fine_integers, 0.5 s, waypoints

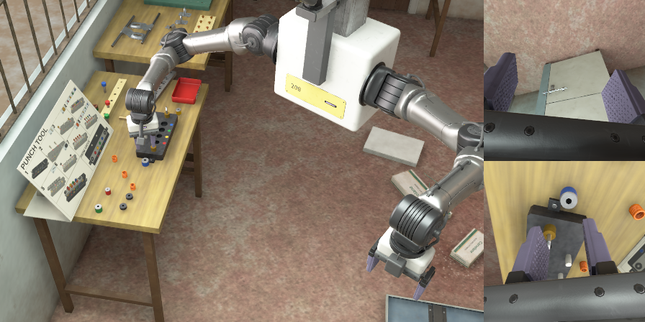R 376 -447 94, 0 0 -100, 80 -60 0, 40. L 577 511 436, 0 0 -100, 0 100 0, 94. Base. Camera 1327 685 1428, -57 -44 -70, -62 78 2
37586,-44749,9428,-28051,-14112,-83,3953,57718,51101,43588,-9,31415,-2,9400,0,0,0

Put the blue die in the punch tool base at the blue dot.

38577,-44561,5486,-29636,-10513,-153,3953,57714,51101,43613,-8,31414,-6,9400,-7,0,2
